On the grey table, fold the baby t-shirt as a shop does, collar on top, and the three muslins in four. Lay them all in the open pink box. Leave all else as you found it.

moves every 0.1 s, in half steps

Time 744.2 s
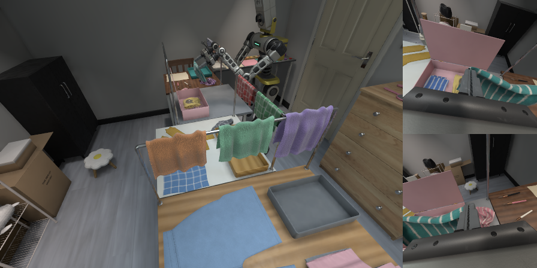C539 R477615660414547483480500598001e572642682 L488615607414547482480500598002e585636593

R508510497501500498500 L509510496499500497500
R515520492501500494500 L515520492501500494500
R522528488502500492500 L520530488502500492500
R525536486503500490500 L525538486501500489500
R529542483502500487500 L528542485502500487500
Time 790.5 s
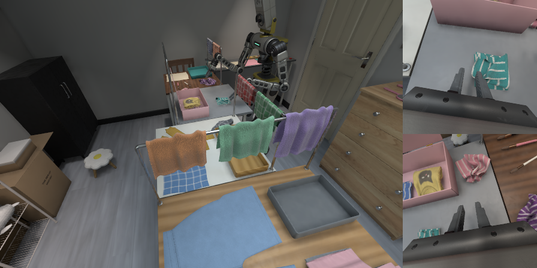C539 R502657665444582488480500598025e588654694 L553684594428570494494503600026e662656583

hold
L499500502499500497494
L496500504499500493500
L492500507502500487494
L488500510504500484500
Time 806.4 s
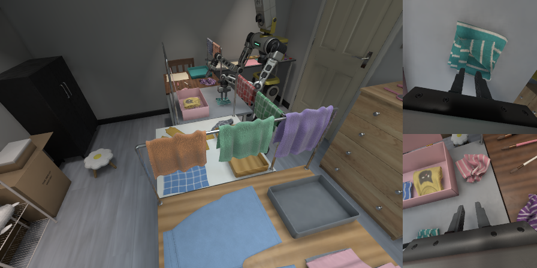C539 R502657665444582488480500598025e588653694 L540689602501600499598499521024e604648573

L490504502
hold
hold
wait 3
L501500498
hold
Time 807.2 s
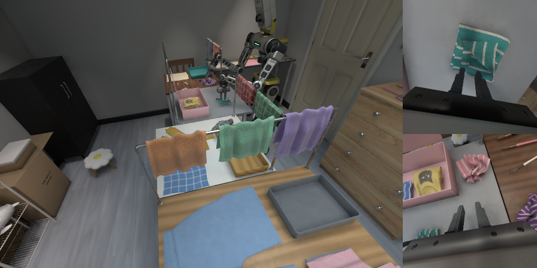C539 R502657665444582488480500598025e588653694 L539689602500600499598500520024e604648574

hold
hold
L500506500
L498514499
L497520496
L496522496
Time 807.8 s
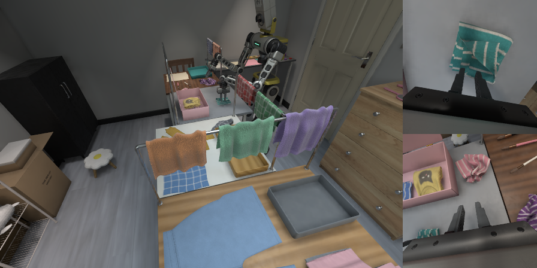C539 R502657665444582488480500598025e588653694 L539692602500600499598500520024e604648574

L495522497
L495522497
L496520498
L496514498
L498508499
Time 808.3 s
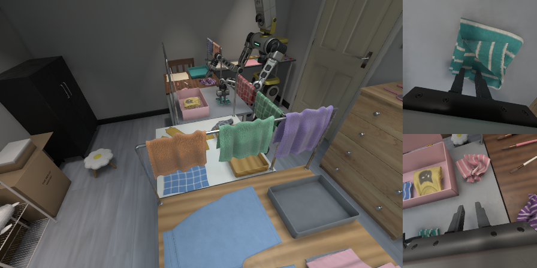C539 R502657665444582488480500598025e588653694 L538698601500600499598500520024e604648574

hold
hold
hold
L497498501500500500497
L496498500
L494500499
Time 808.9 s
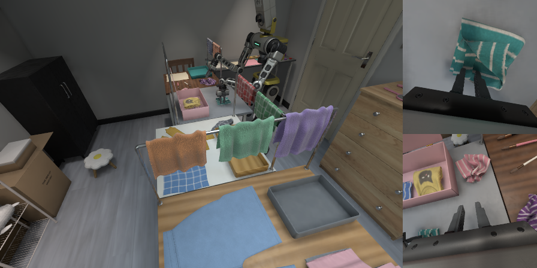C539 R502657665444582488480500598025e588653694 L537698601500600499598500520021e604648574

L494500499500500500497
L496500498
L496500498500500500497
L496500500
L496500500500502500497
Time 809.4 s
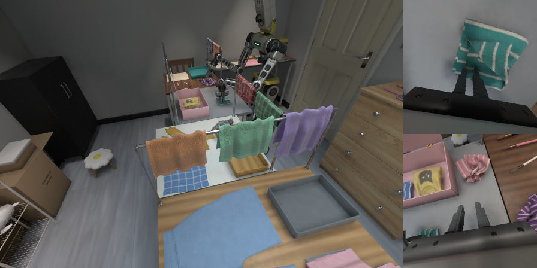C539 R502657665444582488480500598025e588653694 L536698601500600499598500520015e603647575

L496500498
L498500499500500500497
hold
L500500500500500500497
hold
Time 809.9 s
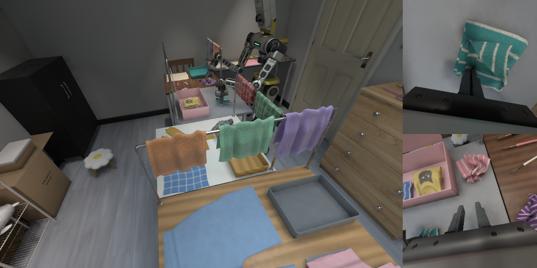C539 R502657665444582488480500598025e588653694 L535698601500600499598500520002e602647575

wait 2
L500498500
L500494500
L498490499500500500497
L494488499
L492488498
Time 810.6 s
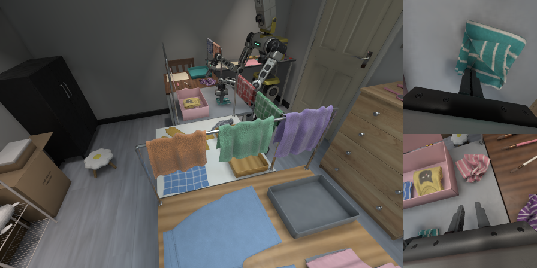C539 R502657665444582488480500598025e588653694 L535696601500600499598500520001e602646575

L489492499500500500508
L489496499
L492496498
hold
L498500499
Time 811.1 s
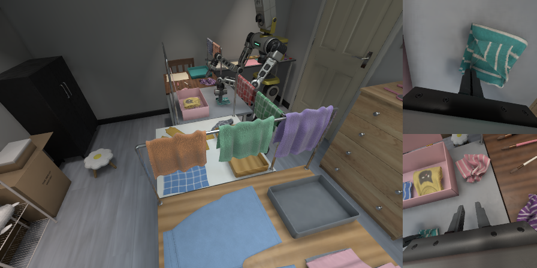C539 R502657665444582488480500598025e588653694 L532694600500600499598500520002e600645575

hold
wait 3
L498500499
L494500499
L487500498
L486500497
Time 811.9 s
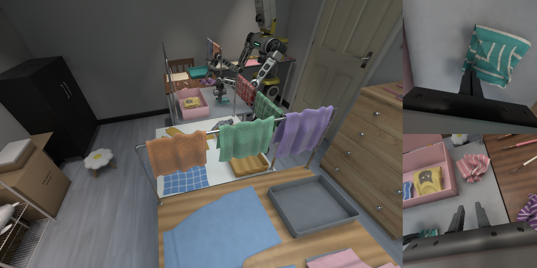C539 R502657665444582488480500598025e588653694 L531694600500600499598500520002e598645575

L486500497
L487502498
L489504499
L489508499
L491508500
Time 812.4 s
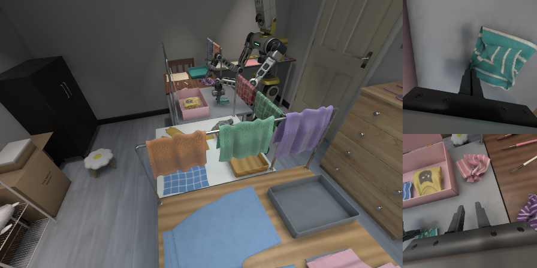C539 R502657665444582488480500598025e588653694 L527696599500600499598500520002e596643577

L494506499
L496504500
hold
hold
hold
L503494499
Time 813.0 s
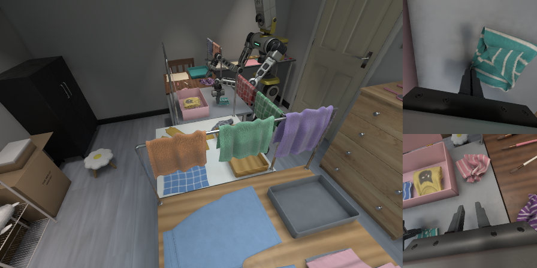C539 R502657665444582488480500598025e588653694 L527696599500600499598500520002e595643577

L503486499
L503480499
L504476500
L507476499
L508476502
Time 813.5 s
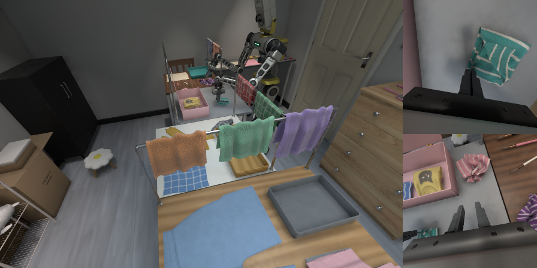C539 R502657665444582488480500598025e588653694 L528691599500600499598501520002e596643576

L507480504
L505486503
L502492501
hold
L500500500
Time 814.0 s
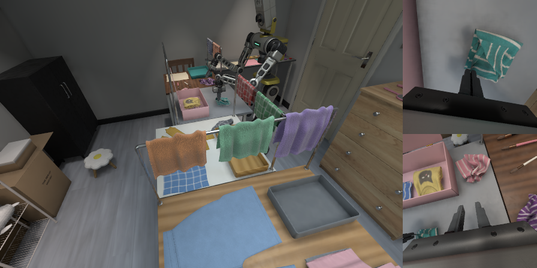C539 R502657665444582488480500598025e588653694 L529687600500600499598500520002e596643575

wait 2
L500506500
L500514500
L497522501
L497526501
L498526499
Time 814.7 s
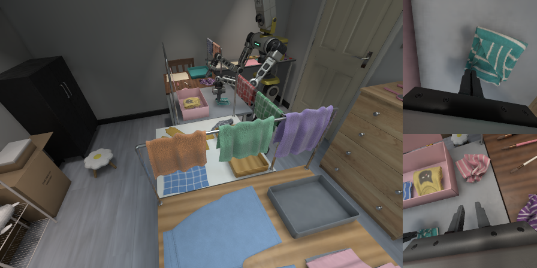C539 R502657665444582488480500598025e588653694 L529692600500600499598500520002e596643576

L496526498
L496522500
L497516501
L498508499
hold
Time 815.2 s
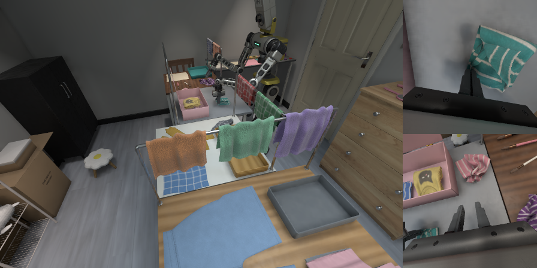C539 R502657665444582488480500598025e588653694 L528697600500600499598500520002e596643577

L500500500
hold
L500500500500500500512
hold
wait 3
L498500499
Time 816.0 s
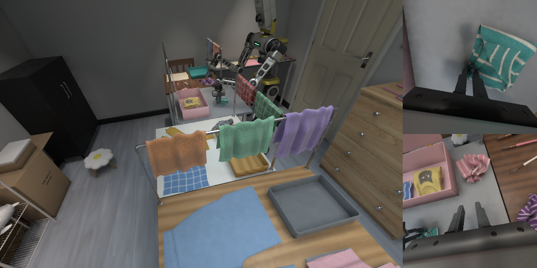C539 R502657665444582488480500598025e588653694 L528697600500600499598500520014e596643577

L495500497
L490502497
L484502496
L479500498
L477500497
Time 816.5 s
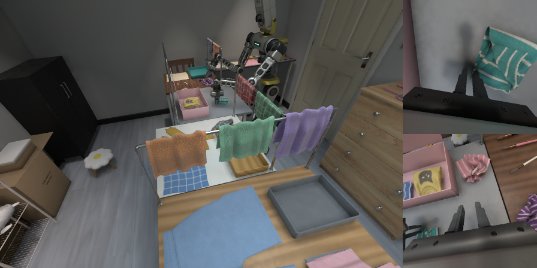C539 R502657665444582488480500598025e588653694 L524697599500600499598500520014e593642578

L478500495
L479498496
L483490498
L491484500
L496478503
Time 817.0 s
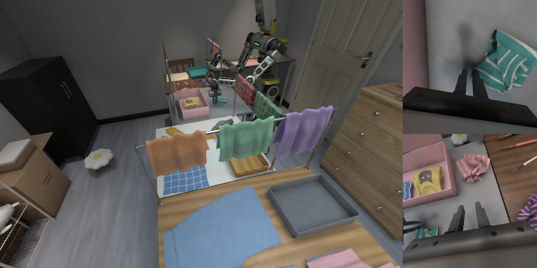C539 R502657665444582488480500598025e588653694 L520695598500600499598500520014e589638579

L500476504
L504478506
L506480505
L508482506
L506484505
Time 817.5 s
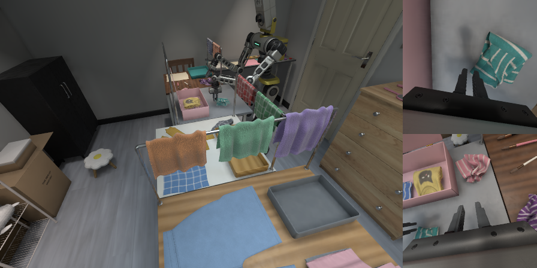C539 R502657665444582488480500598025e588653694 L521689600500600499598500520014e589638578

L505488503
L504494502
L502498501
hold
hold
L508498497500500500512
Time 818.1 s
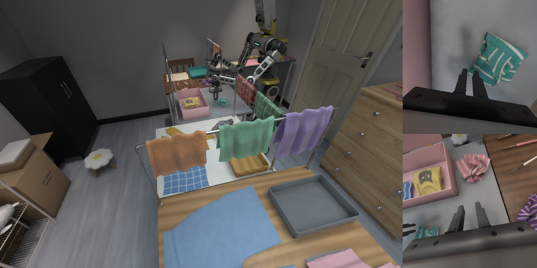C539 R502657665444582488480500598025e588653694 L521688600500600499598500520014e590639578

L518498496
L531498491500502500500
L542498488501504498500
L547500486501504498500
L548500489500504500500
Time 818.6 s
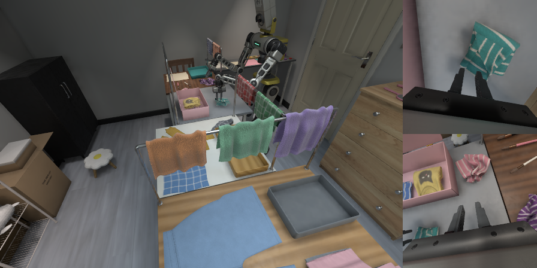C539 R502657665444582488480500598025e588653694 L531687598500600499598500517026e597643573

L548502489500504500500e543522481
L547506490500506500500
L547510492500506500500
L546512494501506498500
L536512496
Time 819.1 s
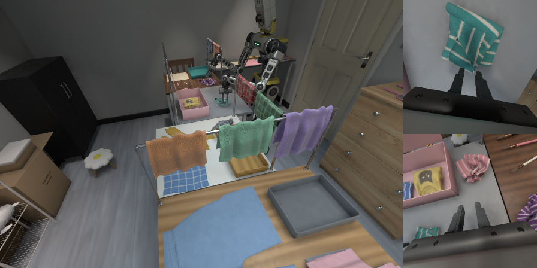C539 R502657665444582488480500598025e588653694 L544689595500600500599500512026e609648568

L521508497500502500500
L510504498
hold
hold
L500506500
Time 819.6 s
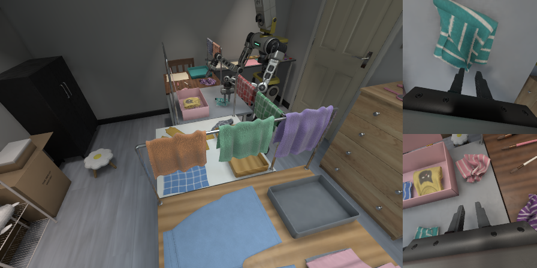C539 R502657665444582488480500598025e588653694 L547690595500600499599500512026e612649566

L500512500500502500500
L501518498
L501522498500502500500
L501524498500504500500
L501522498
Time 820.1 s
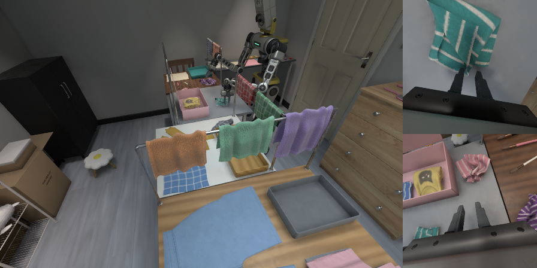C539 R502657665444582488480500598025e588653694 L547696595500600499600500509026e613649566

L501518498500502500500
L501514498
hold
hold
hold
hold
